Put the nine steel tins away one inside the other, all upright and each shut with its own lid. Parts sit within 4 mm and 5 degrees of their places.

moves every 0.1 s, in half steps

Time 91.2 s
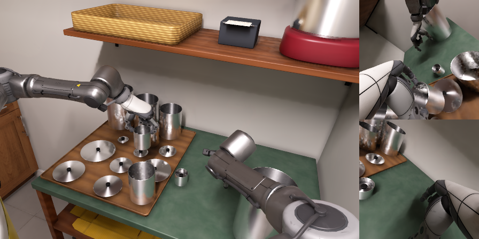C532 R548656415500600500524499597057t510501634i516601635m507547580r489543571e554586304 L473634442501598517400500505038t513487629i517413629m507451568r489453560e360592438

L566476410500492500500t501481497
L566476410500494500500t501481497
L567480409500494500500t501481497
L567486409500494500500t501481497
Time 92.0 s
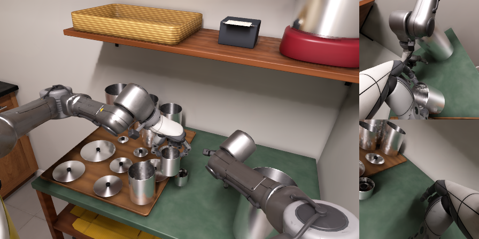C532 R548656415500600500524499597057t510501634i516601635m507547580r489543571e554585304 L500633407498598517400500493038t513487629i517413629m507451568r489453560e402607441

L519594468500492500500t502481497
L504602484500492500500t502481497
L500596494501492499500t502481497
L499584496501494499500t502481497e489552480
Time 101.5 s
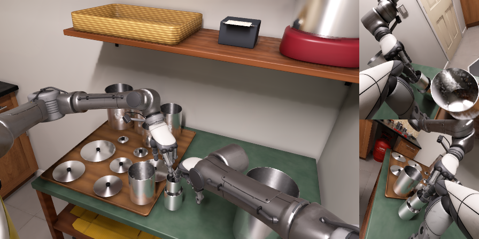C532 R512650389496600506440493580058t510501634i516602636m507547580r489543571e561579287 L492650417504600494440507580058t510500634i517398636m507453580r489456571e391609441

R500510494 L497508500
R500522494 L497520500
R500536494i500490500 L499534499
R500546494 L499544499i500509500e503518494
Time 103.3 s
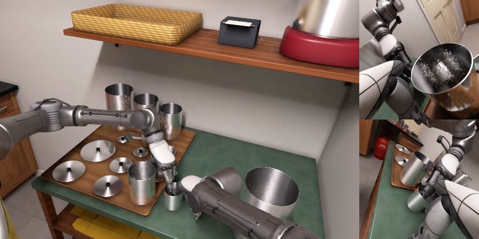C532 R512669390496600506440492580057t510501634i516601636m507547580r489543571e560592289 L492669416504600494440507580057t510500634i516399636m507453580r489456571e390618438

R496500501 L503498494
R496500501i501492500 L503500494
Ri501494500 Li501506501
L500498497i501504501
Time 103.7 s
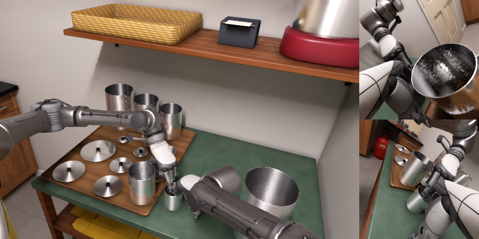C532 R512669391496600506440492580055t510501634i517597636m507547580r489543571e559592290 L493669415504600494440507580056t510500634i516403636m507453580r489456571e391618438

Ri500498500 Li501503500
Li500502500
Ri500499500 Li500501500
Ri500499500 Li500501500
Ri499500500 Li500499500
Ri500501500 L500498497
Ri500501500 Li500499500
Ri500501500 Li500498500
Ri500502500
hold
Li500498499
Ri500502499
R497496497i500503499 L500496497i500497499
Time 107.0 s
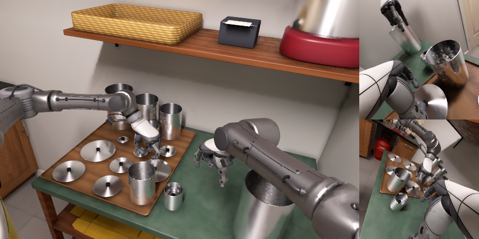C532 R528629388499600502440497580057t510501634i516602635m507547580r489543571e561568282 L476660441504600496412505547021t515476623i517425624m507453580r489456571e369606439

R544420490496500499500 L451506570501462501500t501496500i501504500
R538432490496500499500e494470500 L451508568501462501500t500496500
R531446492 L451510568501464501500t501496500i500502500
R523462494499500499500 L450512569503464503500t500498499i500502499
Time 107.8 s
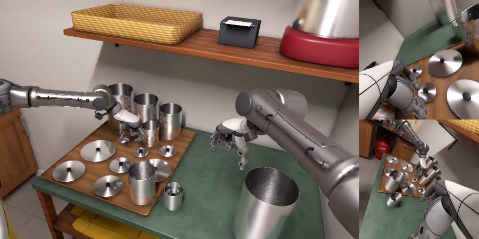C532 R537613386500600500440500580057t510501634i516602635m507547580r489543571e560561280 L456665471502600498400502496008t517467621i518432622m507453579r489456571e353600435

L453516566501464501500
L453516566503464503500
L454516562503464503500
L461514552503470503500
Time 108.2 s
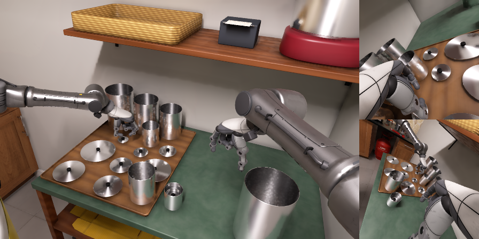C532 R537614386500600500440500580057t510501634i516602635m507547580r489543571e560561280 L447669485501600499405501470011t516469622i518429623m507453580r489456571e349598433

L469512542501476501500
L479508530501484501500
L487504518501490501500
L493500507501494501500
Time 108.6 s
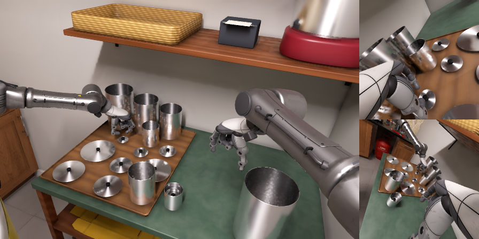C532 R537614386500600500440500580057t510501634i516602635m507547580r489543571e560561280 L443671491500600499408500460011t516469622i518429623m507453580r489456571e349599433

hold
hold
hold
hold
L500512497
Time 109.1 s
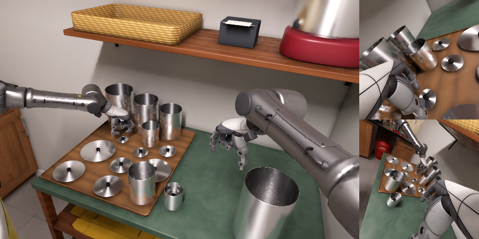C532 R537614386500600500440500580057t510501634i516602635m507547580r489543571e560561280 L442671491500600500408500460011t516469622i518429623m507453580r489456571e349599433

L500524497
L500526497
L500518497
L497508497
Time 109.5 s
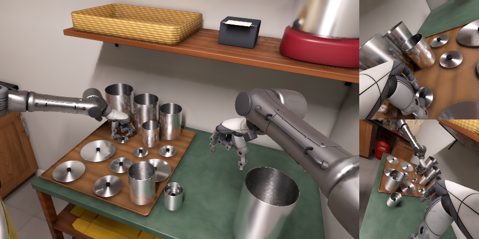C532 R537614386500600500440500580057t510501634i516602635m507547580r489543571e560561280 L443676491500600500408500460011t516469622i518429623m507453580r489456571e350603433

hold
hold
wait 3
L500498497t500496500i500503500
Lt501495500i501505500
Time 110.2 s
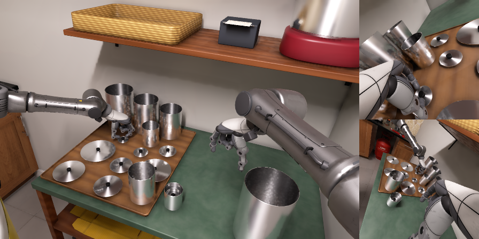C532 R537614386500600500440500580057t510501634i516602635m507547580r489543571e560561280 L442676491500600500408500460010t517468622i518429623m507453580r489456571e349603433

Lt501495500
Lt501495500i501505500
Lt501495500i500505500
Lt501495500i500505500
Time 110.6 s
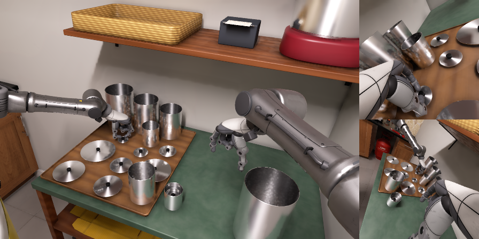C532 R537614386500600500440500580057t510501634i516602635m507547580r489543571e560561280 L442677491500600500408500460001t518462623i519435624m507453580r489456571e349603433

Lt500498499i500501499
Lt501495498i501504498m500500499r500500498
Lt500496498m500500497r500500497
Lt500495498i500505498r500500497
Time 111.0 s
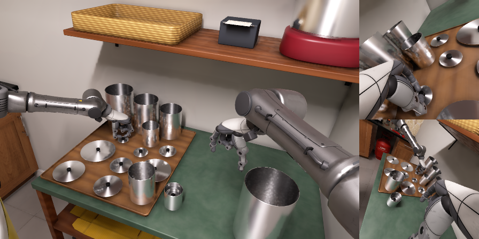C532 R537614386500600500440500580057t510501634i516602635m507547580r489543571e560561280 L442676491500600500408500460000t518461622i519436623m507453579r489456570e349603433

Lt500495498m500500497r500500497
Lm500500497r500499498
Lt500494498i501505498r500499498
L500488497t500493498i501506498m500499498r500499498
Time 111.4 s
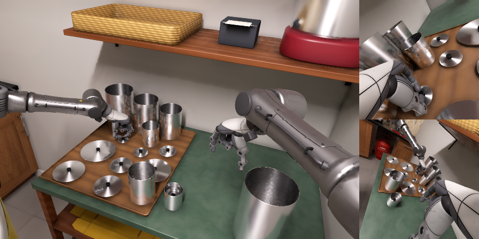C532 R537614386500600500440500580057t510501634i516602635m507547580r489543571e560561280 L442676491500600500408500460000t518461622i519437623m507453575r489456567e349603433

L500470497t500492497m500499498
L500446497t500492497i501508497m500499498r500500498
L499424496t501491497i502509496m500500498r500500498
L501406496t501490496i502510495m500500498r500499498
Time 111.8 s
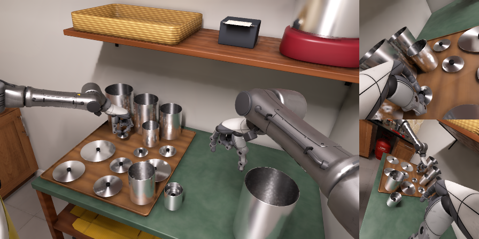C532 R537614386500600500440500580057t510501634i516602635m507547580r489543571e560561280 L442667491500600500408500460000t518460622i519436624m507452572r489455564e348597433

L500392497t501489496i502511495m500500498r500499498
L506388489t501489496i502512494m500500498r500499498
L516392473t501488496i502513494m500499498
L531412452500502500500t501488495m500499498r500499499
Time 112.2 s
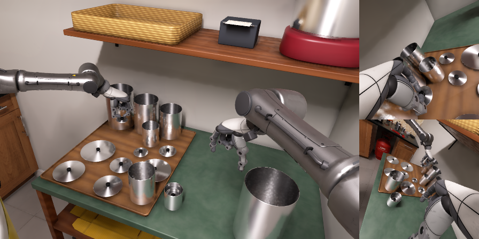C532 R537614386500600500440500580057t510501634i516602635m507547580r489543571e560561280 L444645489500600500408500460000t518460623i519437624m507452570r489454562e346586432

L549442430500506500500t501488495r500500499
L557470413500508500500t501488495m500500499e517500509
L564488406500510500500t501488495r500500499e524514513
L564496406499510499500t501488495e528524517
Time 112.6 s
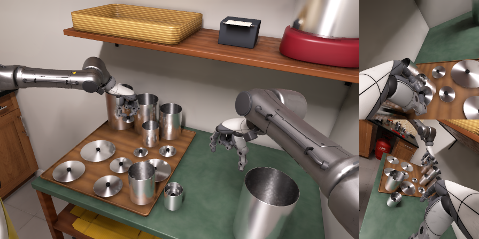C532 R537614386500600500440500580057t510501634i516602635m507547580r489543571e560561280 L455637473500600501407500464000t518460623i519437624m507451568r489454561e348584433

L563500404499508499500t501488495
L564500403499508499500t501488495
L564498403500510500500t500488495
L566498404500510500500t500488495
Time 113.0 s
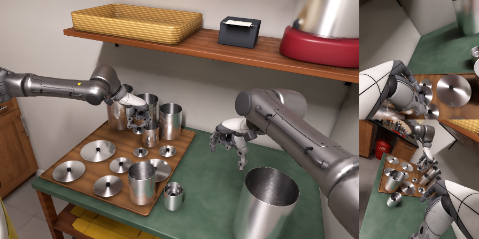C532 R537614386500600500440500580057t510501634i516602635m507547580r489543571e560561280 L468638453500600501404500470000t518460623i519437624m507451568r489453560e356591437

L564498406497508500500t500488495
L564498406499508499500t500488495
L563498404500510500500t500488495
L564498403500510500500t500488495
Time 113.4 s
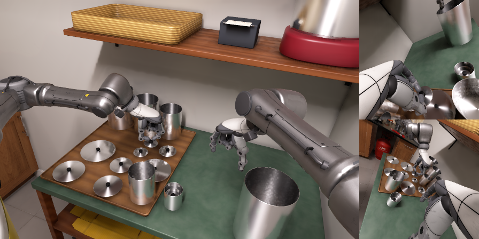C532 R537614386500600500440500580057t510501634i516602635m507547580r489543571e560561280 L482638434500600500403500476000t518460623i519437624m507451568r489453560e370600440

L564498403500508500500t500488495
L564500406499508499500t500488495
L563506404499510499500t500488495
L557524413500508500500t500488495
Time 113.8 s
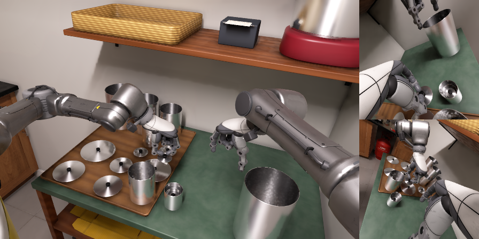C532 R537614386500600500440500580057t510501634i516602635m507547580r489543571e560561280 L495638414500600500402500482000t518460623i519437624m507451568r489453560e389608441

L546552430500506500500t500488495
L531570452t500488495
L514574475t500488495e514550483
L501560490t500488495
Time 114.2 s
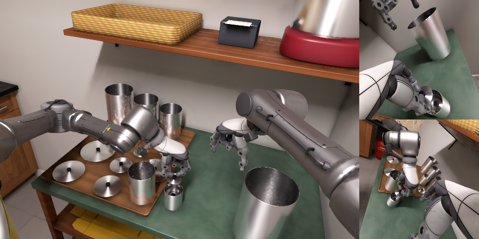C532 R537614386500600500440500580057t510501634i516602635m507547580r489543571e560561280 L502651404499600500401499485000t518460623i519437624m507451568r489453560e399619438

L497542497t500488495
L499524499t500488495
L499508499501500499500t500488495
Lt500488495
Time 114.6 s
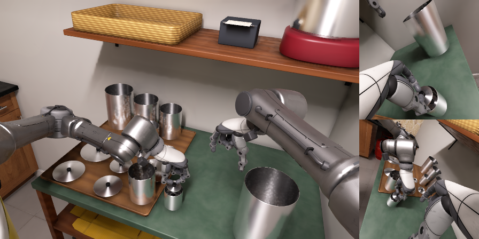C532 R537614386500600500440500580057t510501634i516602635m507547580r489543571e560561280 L502658404500600500401500485000t518460623i519437624m507451568r489453560e397623436

Lt500488495i503513493
Lt500488495
L499504499500500497500t500488495
L494516497501500490500t500488495
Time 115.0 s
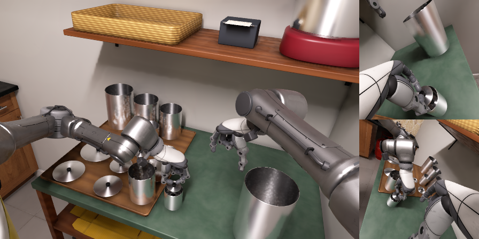C532 R537614386500600500440500580057t510501634i516602635m507547580r489543571e560561280 L502658404501600500401501485000t518460623i520437624m507451568r489453560e397623436

L494526497500500489500t500488495
L494530497t500488495
L497526497500500497500t500488495
L500520497t500488495
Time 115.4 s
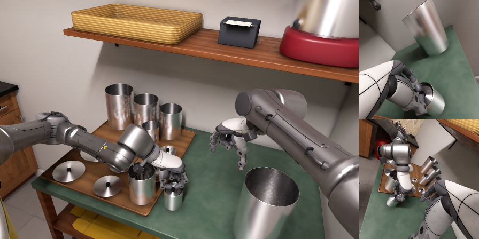C532 R537614386500600500440500580057t510501634i516602635m507547580r489543571e560561280 L502664404506600500401506485000t518460623i520437624m507451568r489453560e393628434

L500512497t500488495
Lt500488495
L499504499t500488495
Lt500488495
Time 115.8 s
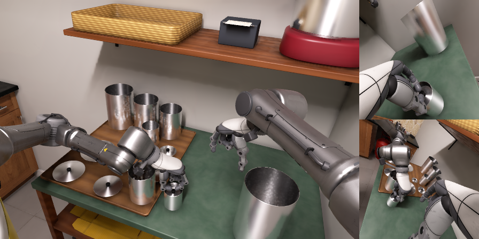C532 R537614386500600500440500580057t510501634i516602635m507547580r489543571e560561280 L502665403506600500401506485000t518460622i520437624m507451568r489453560e393629434

Lt500488495
Lt500493498i501508496
Lt500499500i500501500
Lt500501500i500499500
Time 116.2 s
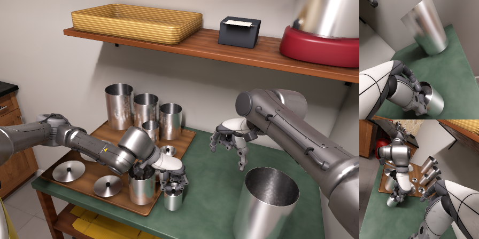C532 R537614386500600500440500580057t510501634i516602635m507547580r489543571e560561280 L502665403506600500401506485000t518460623i520436624m507451568r489453560e393629434

hold
Lt500502500i500498500
Lt500503500
Lt499505501i500496500
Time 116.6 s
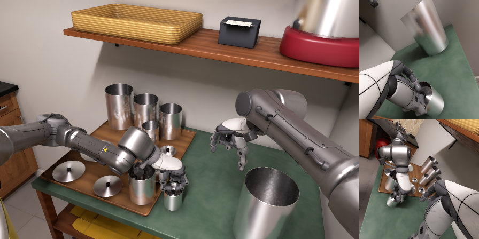C532 R537614386500600500440500580057t510501634i516602635m507547580r489543571e560561280 L502665403506600500401506485002t518461622i520435625m507451568r489453560e393629434

Lt499506501i500498500
hold
Lt499506501i500499500
hold
Li499498500
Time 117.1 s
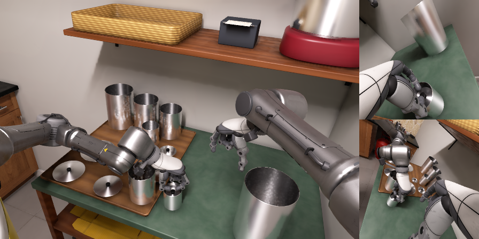C532 R537614386500600500440500580057t510501634i516602635m507547580r489543571e560561280 L502665403506600500401506485006t517465622i520434624m507451568r489453560e393629434

Lt499504501
hold
Li500498501
L497498500
L497480500
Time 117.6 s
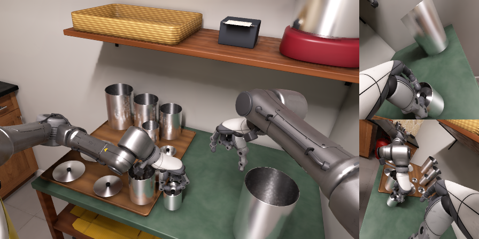C532 R537614386500600500440500580057t510501634i516602635m507547580r489543571e560561280 L502665403506600500401506485009t517467622i519432624m507451568r489453560e393629434

L497466500
L499462499t500501500i500501500m500501502r500501502
L499468496t500498500m500501506r500502505
Li499502499m500502508r500503507
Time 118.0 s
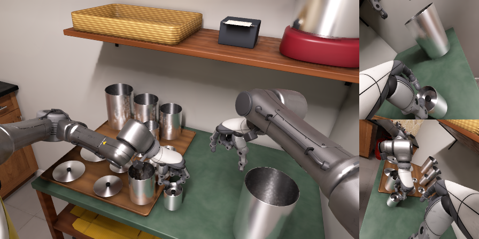C532 R537614386500600500440500580057t510501634i516602635m507547580r489543571e560561280 L502658403506600500401506485009t517468623i519432624m507453572r489455564e394626435

L499492499t500497499m500501508r500502507
Lm500500506r500501505
Lm500500502r500500503
L500496497t500502500i500498500m500500502r500500502
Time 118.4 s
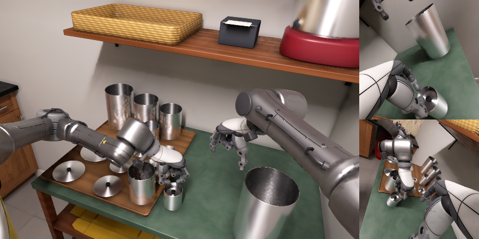C532 R537614386500600500440500580057t510501634i516602635m507547580r489543571e560561280 L502658404506600500401506485006t517466622i518433624m507453579r489457570e394625435

L500484497t499506500i499494500
L499468501t499509500i499491500
L494454514t498511500i498490500
L488450531t498511501i498490501
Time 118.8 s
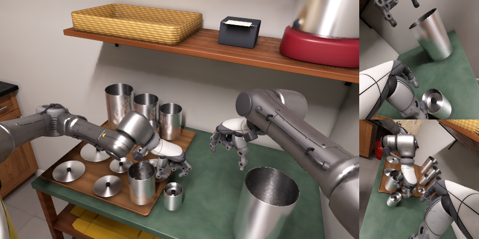C532 R537614386500600500440500580057t510501634i516602635m507547580r489543571e560561280 L501651406506600500401506485022t515476622i517422624m507453580r489457571e394622437

L480458554t498511504i499489504
L474472571500498503500t497513508i500489507
L473486580500496503500t497511509i500489509
L473494583t497512507i500491507e456462507
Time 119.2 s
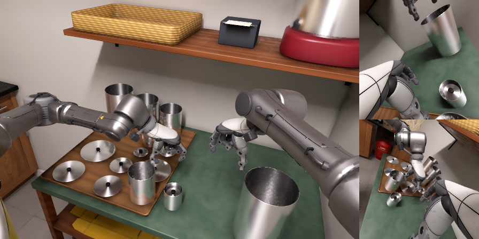C532 R537614386500600500440500580057t510501634i516602635m507547580r489543571e560561280 L496646421505600500401505483045t512492632i516406633m507453580r489457571e386613440

L473498583501498501500t498509503i500491503
L473496583501496501500t498508501i500491501
L471496582500496503500i500492500
L470498583t499505500
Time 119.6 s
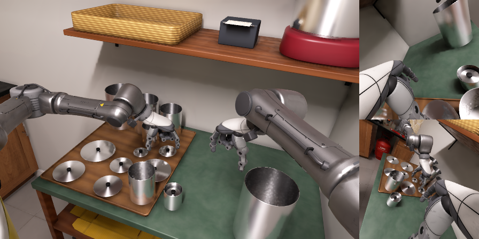C532 R537614386500600500440500580057t510501634i516602635m507547580r489543571e560561280 L491646439503600500402503482060t510501634i516395635m507453580r489457571e377606441

L471498582501496501500
L471498582501496501500
L471498582
L474498582500498503500
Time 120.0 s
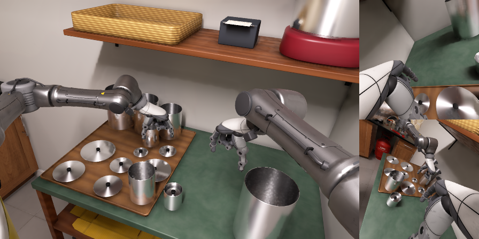C532 R537614386500600500440500580057t510501634i516602635m507547580r489543571e560561280 L485646457502600500402502480063t510504634i516395635m507453580r489457571e371601440

L474496582500496503500
L474496582
L473496580501496501500
L473498578
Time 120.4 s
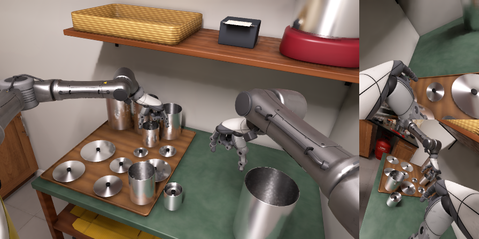C532 R537614386500600500440500580057t510501634i516602635m507547580r489543571e560561280 L480646474501600499403501478063t510504634i516395635m507453580r489457571e371598441

L474500573501496501500
L478506563
L483512548
L487516532
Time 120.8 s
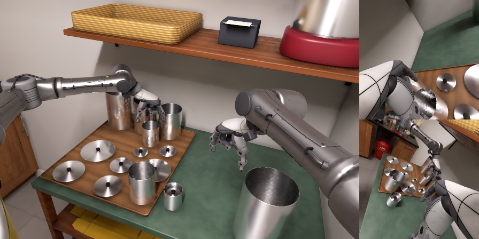C532 R537614386500600500440500580057t510501634i516602635m507547580r489543571e560561280 L476648487500600500403500477063t510504634i516395635m507453580r489457571e372598441

L493516516
L497514503
hold
L500500497
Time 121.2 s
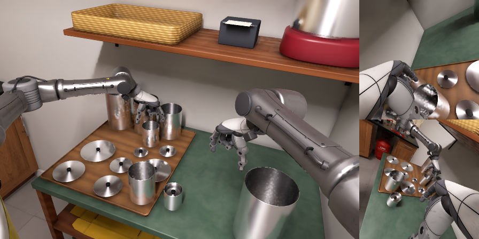C532 R537614386500600500440500580057t510501634i516602635m507547580r489543571e560561280 L475651489500600500403500476063t510504634i516395635m507453580r489457571e373600441

hold
hold
L500508497
L500518497
L500524497
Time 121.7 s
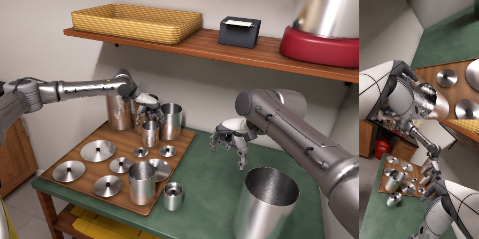C532 R537614386500600500440500580057t510501634i516602635m507547580r489543571e560561280 L475654489500600500403500476063t510504634i516395635m507453580r489457571e373601441

L500522497
L499520496e510506501
L500514494
L500504497
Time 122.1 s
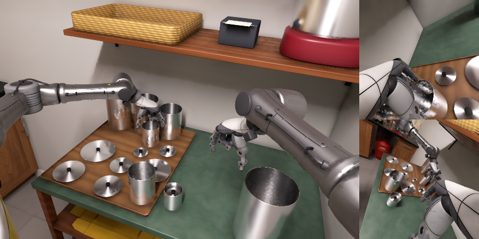C532 R537614386500600500440500580057t510501634i516602635m507547580r489543571e560561280 L475658489500600500403500476063t510504634i516395635m507453580r489457571e373602441

hold
L500498497
hold
Lt500499500i500503500
Lt501495500i500506500
Li500506500
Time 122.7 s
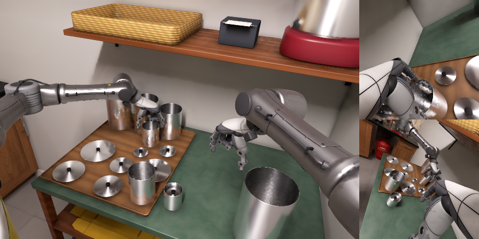C532 R537614386500600500440500580057t510501634i516602635m507547580r489543571e560561280 L475658489500600500403500476058t510500634i516400635m507453580r489457571e374602441

Lt501496500i500506500
Lt501496500i500506499
Lt501495500i500506498
Lt501495500i500503499
